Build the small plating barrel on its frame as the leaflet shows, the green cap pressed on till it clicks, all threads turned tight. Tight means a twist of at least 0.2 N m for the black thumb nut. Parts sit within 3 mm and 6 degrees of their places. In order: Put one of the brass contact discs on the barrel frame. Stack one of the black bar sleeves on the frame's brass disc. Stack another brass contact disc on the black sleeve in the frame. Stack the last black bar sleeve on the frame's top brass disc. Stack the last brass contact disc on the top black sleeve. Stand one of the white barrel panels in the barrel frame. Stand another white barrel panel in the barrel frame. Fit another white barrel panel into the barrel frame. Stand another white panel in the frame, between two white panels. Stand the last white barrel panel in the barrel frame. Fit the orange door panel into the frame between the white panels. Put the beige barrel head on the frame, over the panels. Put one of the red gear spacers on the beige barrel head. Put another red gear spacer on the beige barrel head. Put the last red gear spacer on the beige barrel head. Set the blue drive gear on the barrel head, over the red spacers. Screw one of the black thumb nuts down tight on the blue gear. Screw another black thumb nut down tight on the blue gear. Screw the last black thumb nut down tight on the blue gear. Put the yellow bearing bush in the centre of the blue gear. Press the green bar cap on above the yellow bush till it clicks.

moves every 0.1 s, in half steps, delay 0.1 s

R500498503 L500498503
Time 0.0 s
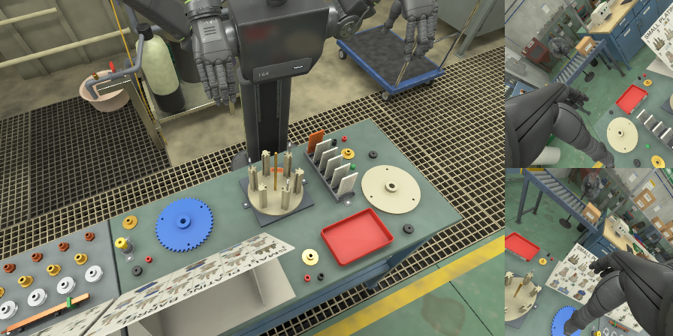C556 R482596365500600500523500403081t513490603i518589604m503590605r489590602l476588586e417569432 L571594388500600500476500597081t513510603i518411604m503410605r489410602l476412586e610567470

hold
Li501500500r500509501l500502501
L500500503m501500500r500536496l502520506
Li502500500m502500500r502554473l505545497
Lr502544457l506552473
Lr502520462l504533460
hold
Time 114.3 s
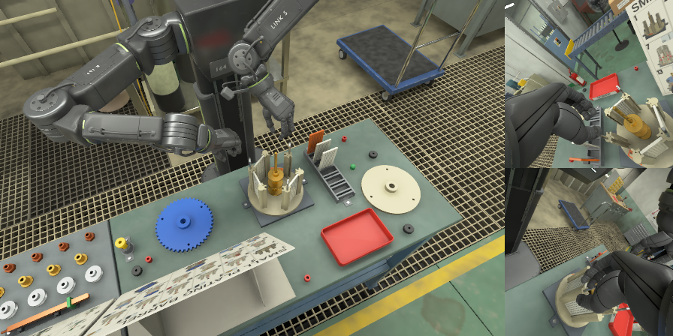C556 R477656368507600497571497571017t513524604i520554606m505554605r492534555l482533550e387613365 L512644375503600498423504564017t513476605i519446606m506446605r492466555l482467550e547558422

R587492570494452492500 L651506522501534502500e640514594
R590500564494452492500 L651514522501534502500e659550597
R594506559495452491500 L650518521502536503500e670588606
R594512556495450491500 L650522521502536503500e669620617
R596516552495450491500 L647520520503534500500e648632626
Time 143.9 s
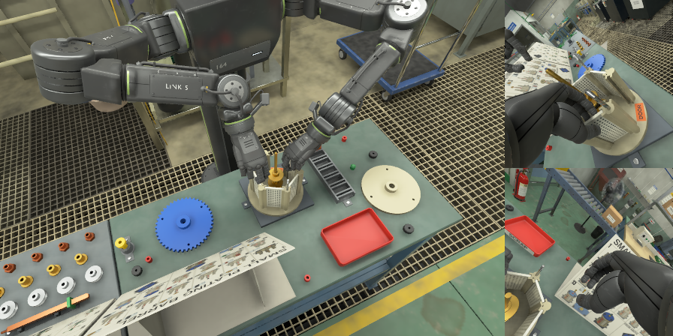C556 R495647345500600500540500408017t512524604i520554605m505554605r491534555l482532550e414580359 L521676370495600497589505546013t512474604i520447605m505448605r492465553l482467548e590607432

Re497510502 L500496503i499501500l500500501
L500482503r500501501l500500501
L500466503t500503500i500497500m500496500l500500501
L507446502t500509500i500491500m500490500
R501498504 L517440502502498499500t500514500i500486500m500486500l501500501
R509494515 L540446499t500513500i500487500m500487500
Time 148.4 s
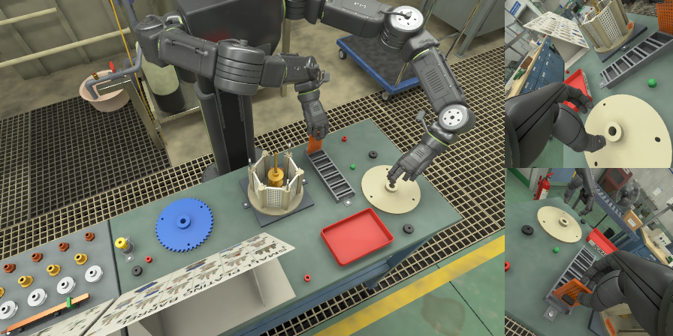C556 R542680402500600500539500408010t513528604i520551605m505550605r491534555l482532550e488597377 L597685364500600500584500555046t512490604i520432605m505431605r492466555l483467550e595620442

Rt500504500i500496500m500495500
R497500500t500504500i500496500m500495500
Rt500499500i500496500m500500499
Ri500495500m500500499
R498498501t500505499i499499500m500497499
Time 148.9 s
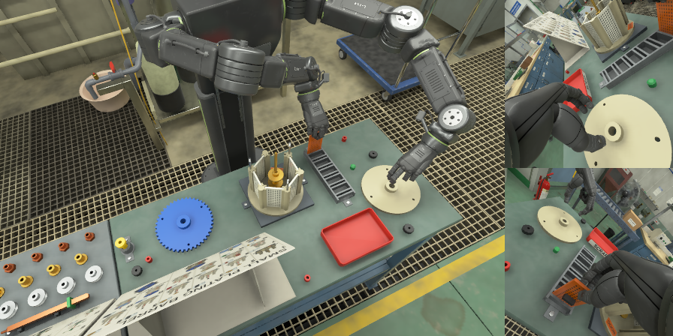C556 R542680402500600500539500408003t513529605i520545605m506545606r491534555l482532550e488597377 L597685364500600500584500555046t512490604i520432605m505431605r492466555l483467550e595620442

R497482502t500508498i499500499m500495499r500500498l501501499
R497462502l501501498e493472500
R493434500500504500500i500499499r500500497e488446504
R487412503500510500500m499496498l500500498e484422512
R465398504500518500500r500501498e475396520
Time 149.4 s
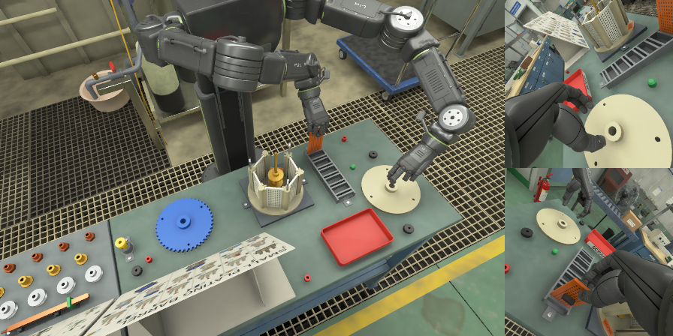C556 R542676402500600500539500408002t513531605i520546605m506545606r491534553l482533548e487594377 L597685364500600500584500555046t512490604i520432605m505431605r492466555l483467550e595620442

R439394506500526500500e462382527
R412398504501530502500e448378525
R390408499501534502500e433386521
R381418486501536502500e419398510
R375430473500536503500e408412502
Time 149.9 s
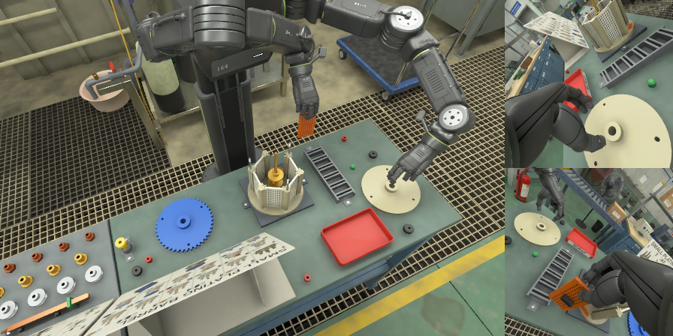C556 R531657402501600500524500403002t513531605i520546605m505544606r492535552l482533547e479572381 L597685364500600500584500555046t512490604i520432605m505431605r492466555l483467550e595620442

R387444451500534503500e405420505
R403460433500532503500e409426512
R431474414500530503500e423436519
R457486405501530502500e446452522
R482494408500526500500e469474512
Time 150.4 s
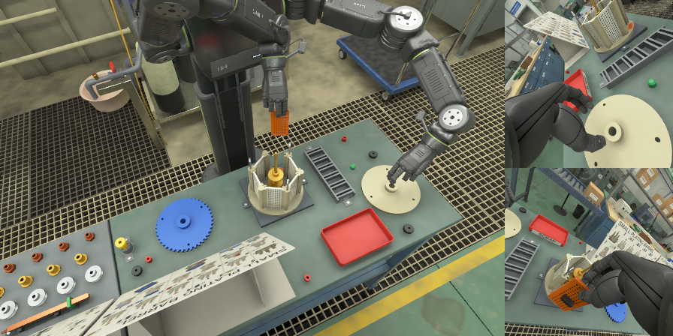C556 R510646393500600500502500400002t513531605i520546605m505544606r492535552l482533547e461556383 L597685364500600500584500555046t512490604i520432605m505431605r492466555l483467550e595620442

R499498423500520500500
R501500449498512501500
hold
hold
hold
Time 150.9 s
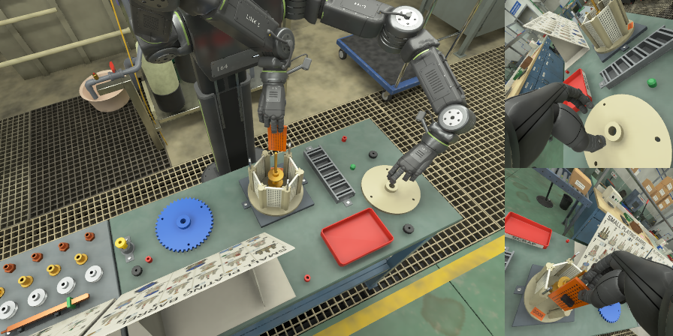C556 R509646379500600501489500401002t513531605i520546605m505544606r492535552l482533547e457553384 L597685364500600500584500555046t512490604i520432605m505431605r492466555l483467550e595620442

hold
hold
R498500501497496500500
R498500501496492501500
R500500503496488501500
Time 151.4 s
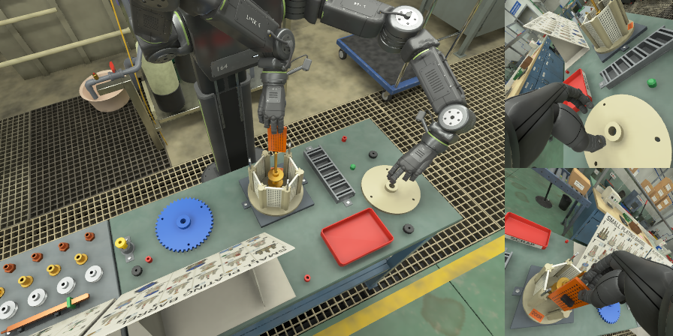C556 R509646379499600499490499400002t513531605i520546605m505544606r492535552l482533547e457553384 L597685364500600500584500555046t512490604i520432605m505431605r492466555l483467550e595620442

R500500503496488501500
R500502503
R498506501
R496508501
R496510501500498500500
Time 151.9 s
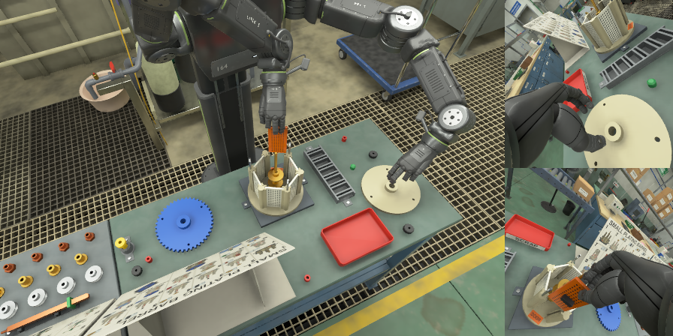C556 R509647379499600497495497400002t513531605i520546605m505544606r492535552l482533547e458553384 L597685364500600500584500555046t512490604i520432605m505431605r492466555l483467550e595620442

R496512501
R497514502
R497514502
R497512502
hold
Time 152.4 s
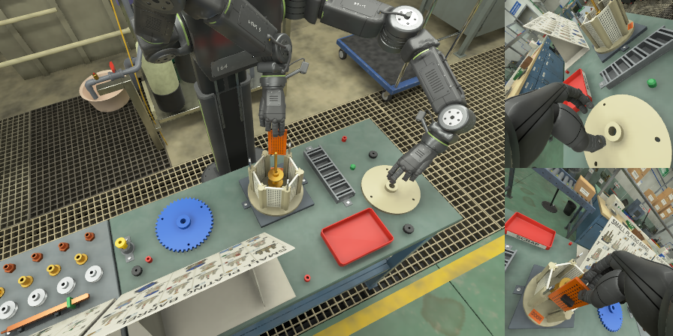C556 R509649379499600497496497400002t513531605i520546605m505544606r492535552l482533547e459554384 L597685364500600500584500555046t512490604i520432605m505431605r492466555l483467550e595620442

hold
R497500500
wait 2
R498510501
R497524502
R497538502e525530483
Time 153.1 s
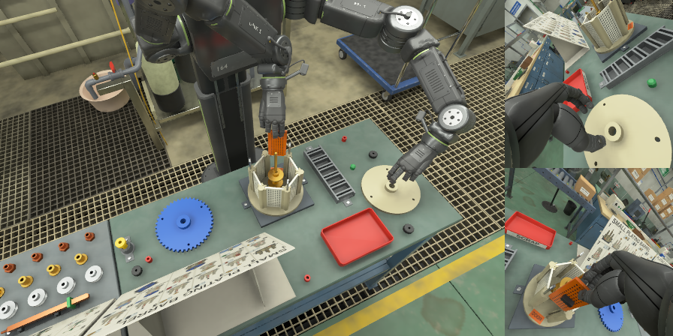C556 R509650379499600497496497400002t513531605i520546605m505544606r492535552l482533547e460554383 L597685364500600500584500555046t512490604i520432605m505431605r492466555l483467550e595620442

R496550501e524546466
R497562500e529562455
R497572500e530578447
R497582502e530594441
R497584502e530596447
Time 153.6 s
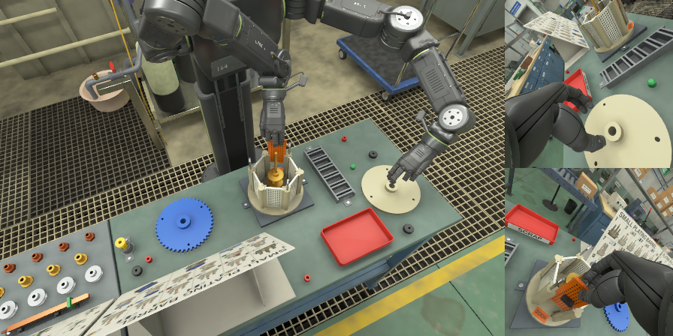C556 R509662378499600497496497400002t513531605i520546605m505544606r492535552l482533547e466567375 L597685364500600500584500555046t512490604i520432605m505431605r492466555l483467550e595620442

R497572502e524584459
R497556502e517568469
R497538502e507550477
R497524502e500540480
R497514500
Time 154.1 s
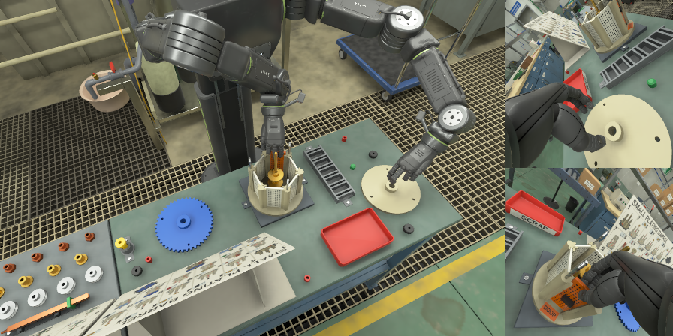C556 R509674379499600497496497400002t513531605i520546605m505544606r492535552l482533547e470580369 L597685364500600500584500555046t512490604i520432605m505431605r492466555l483467550e595620442

Rt500504499i500499500
R497504500t500501500m500499500
Rt500499500i500501500m500501500
Rt500499500m500502500
Rt500498500i500503500m500502500
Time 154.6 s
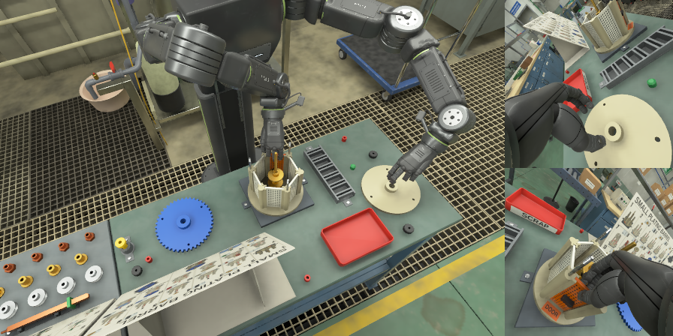C556 R509676379499600497496497400003t513530605i520546605m506545606r492535552l482533547e469581368 L597685364500600500584500555046t512490604i520432605m505431605r492466555l483467550e596620442

Rt500498500i500503500m500503500
Rt500496500i500504500m500506500r500500501l500500501
Rt500498500i500503500r500500502
Rr500499502
R497496502r500499502l500500501 L497500502
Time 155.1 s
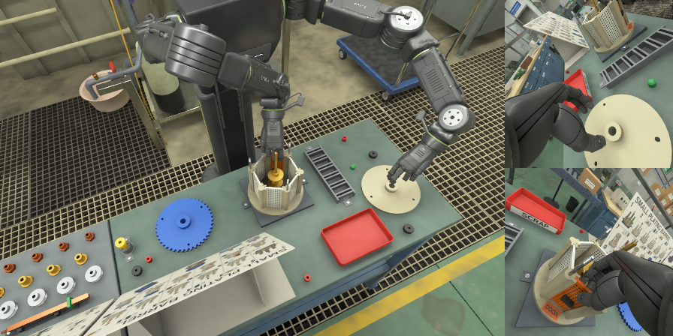C556 R509676379499600497496497400012t512526605i520551605m505551606r492534553l482533548e469582368 L597685364500600500584500555046t512490604i520432605m505431605r492466555l483467550e596620442

R497482502i500501500r500500502l501499502e500480510 L497516502
R497464502t500499499i500502500m500502499r500500502l500500501e494462515 L497534502
R498438501t500495499i500506500m500506499l500500501e486430531 L497556502499502498500
R497414500l500500501e477402548 L496568501
R492392496500498500500t500496500e456388554 L497568502
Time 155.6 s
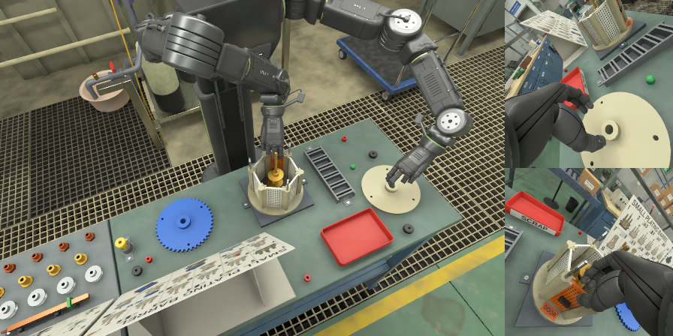C556 R509672379499600497496497400016t513525604i520554605m505554605r492534555l482533549e469576370 L597689364500600500584500555046t512490604i520432605m505431605r492466555l483467550e595623441

R487380490500496500500e430396544 L497558502
R470384475500492500500e402418523 L497542502
R454398457500490500500e380440504 L496530501t500496500i500503500m500502500
R434420434503488500500e365464488 L496518498500500500500t500494500i500505500m500504500
R419444418503488500500e354484478 L497510500i500505500
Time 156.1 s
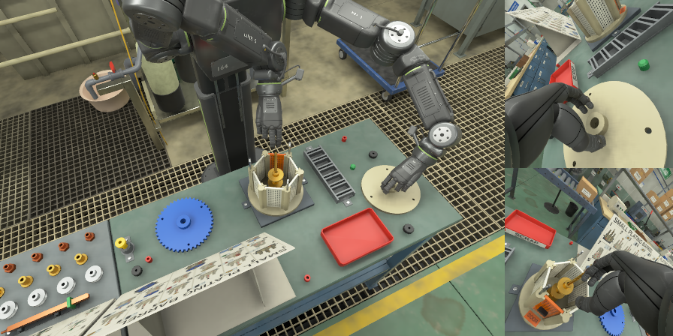C556 R505649374500600497500497400024t512521604i520557605m506558605r492534556l482533550e449556376 L597701365500600500584500554043t512488604i520433605m505432605r492466555l483467550e591629438

R410468406501488502500e352504475 Lt500495500i500505500m500504500
R403490401500488500500e355522476 Lt500501500i500505500m500504500
R402508399500488500500e353548467 Li500505500m500504500
R403522401500488500500e352574462 Li500505500m500504500
R404538402500488500500e351604458 Li500505500m500504500
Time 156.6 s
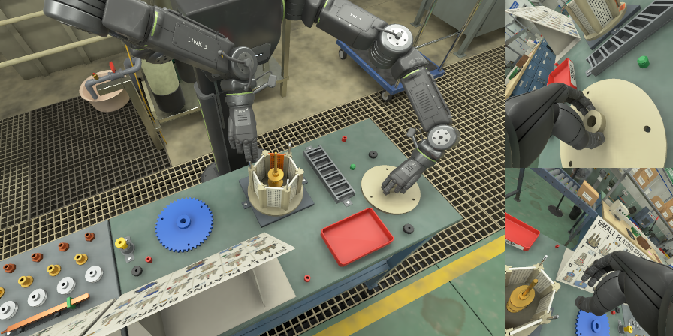C556 R488644355500600499509499400024t512521604i520557605m506558605r492534556l482533550e419561371 L597702364500600500584500554034t512486604i520440605m505439605r492466555l483467550e591630438

R405550404500488500500e356628464 Li500499500m500504501
R409564408500488500500e366642474 Lm500504501
R414574415500488500500e382646488 Lm500504500
R425584426498488501500e406634496 Lt500498500i500501500m500501500
R438588439498490501500e433616501 Lt501491499i499505499m500504498l500500499
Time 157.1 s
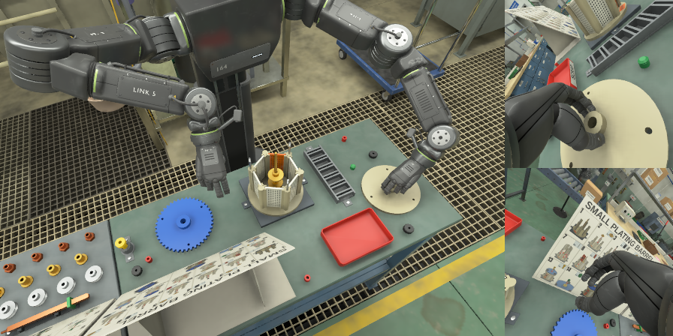C556 R472653339500600500517500402024t512521604i520557605m506558605r492534556l482533550e397581366 L597702364500600500584500554033t512487604i520440605m505443606r492466555l483467550e591630438

R455584459498492501500e460592501 Lt501485497i499508498m500506497r500500498l500500498
R472570476500494500500e477570500 Lt501483497i499508498m500508497
R487546490e489544499 Lt501486498i499506499m500507498r500500497l500500498
R493524498 Lt501487498l500500498
Lr500500498
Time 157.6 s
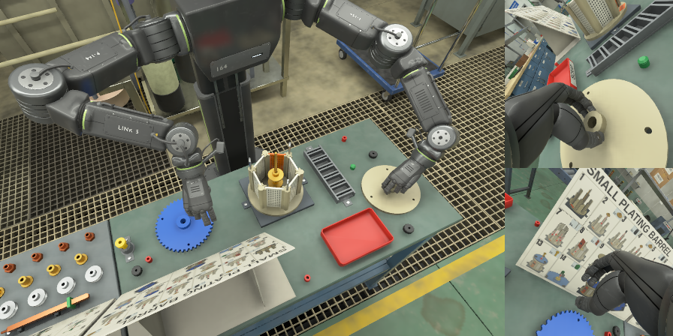C556 R464668330500600501523501403024t512521604i520557605m506558605r492534556l482533550e387599366 L597702364500600500584500554028t513484604i520443605m505444605r492466553l482467548e591630438

Lr500500498l500500498
hold
Lt500487498r500500498l500499498
hold
Li500506499r499499498l500499498
R501498502 L500498503
R502498503 L501500504
hold
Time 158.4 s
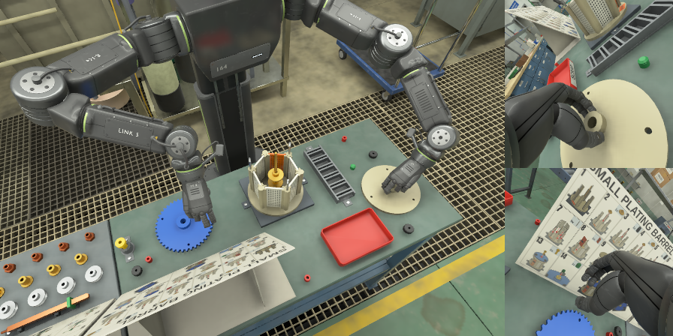C556 R464669330500600500523500403024t512521604i520557605m506558605r492534556l482533550e387600367 L597702364500600500584500554028t513484605i520443605m505444605r492466548l482466543e591630438

Lr500499499l500499499
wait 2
L500496503t500487497i499506498m500508497r500499499
L500488503t500485497i499507498
L500474503t500487497i499506498
L497454502500502500500i499505499m499507498
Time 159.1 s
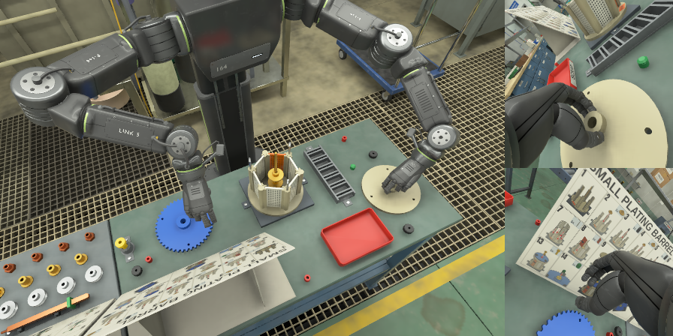C556 R464669330500600500523500403024t512521604i520557605m506558605r492534556l482533550e387600366 L597702365500600500584500554028t512484605i520443605m505443605r492464547l482465542e591630438

L485428504500506500500t501485497i499506498m499508497
L472406504500512500500t501487498i499505499m500507498
L451388502500514500500t501486497i499506498m500508497e521440521
L433380501500518500500t502484496i499507498m500509496e518438517
L416382502500518500500t502482496i499508498m500510496e514436512
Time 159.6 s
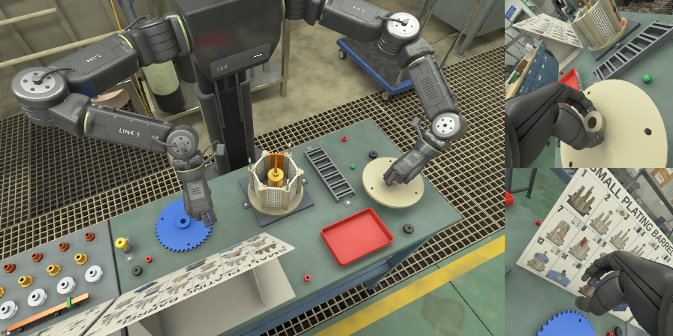C556 R464669330500600500523500403024t512521604i520557605m506558605r492534556l482533550e387600366 L594688365500600500586500550028t512484604i520443605m505443606r492464547l482465542e595623442

L401386503500520500500e509442505
L392394505501520502500e504446502
L385400505501520502500i498508498e499454496
L380404504500520503500e495458486
L376410502500520503500e489456479
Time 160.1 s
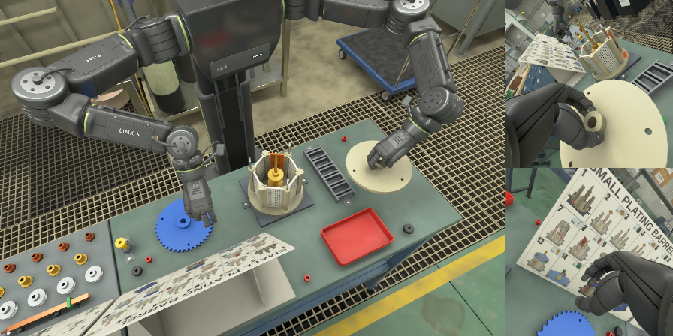C556 R464669330500600501523500403024t512521604i520557605m506558605r492534556l482533550e387600366 L573665365501600500593499538028t513484604i520444605m506444605r492464547l482465542e597609444

L371414503501520502500
L368420503501520502500
L366424503500520500500
L363430502500520500500
L361438503500518500500e463464445
